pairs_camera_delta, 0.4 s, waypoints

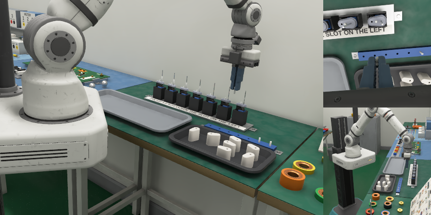R 237 -69 1018, -7 94 33, 77 26 -58, 4. Base. Camera 1212, 7 -94 -33

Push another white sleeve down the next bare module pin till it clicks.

position x=-42 y=-57 z=+91 rotation rx=+0.2 ry=-0.1 rz=+0.1 grip=-4 | base forward=+0 left=+0 turn_left=+0.0
